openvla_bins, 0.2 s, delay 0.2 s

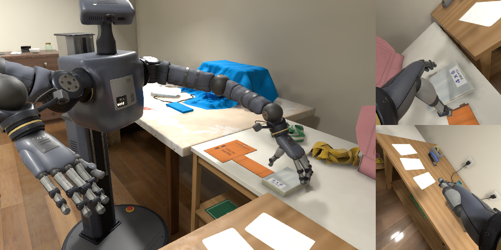R -240 140 523, -2 92 38, 88 20 -44, 28, tips 55 103 75, 26 141 100, 4 153 102, -17 145 97, -40 123 85. L 354 173 949, -2 92 38, -59 -32 74, 96, tips 15 21 118, 21 -115 119, 4 -115 120, -13 -116 116, -28 -113 96. Base. Camera 1310, 2 -93 -38

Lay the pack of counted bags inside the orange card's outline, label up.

128 128 128 128 128 128 77 128 128 128 128 128 128 128 128 128 128 128 128 128 128 128 127 134 130 128 130 129 255 128 128 128 128 128 128 128 128 128 128 128 128 128 128 128 128 128 128
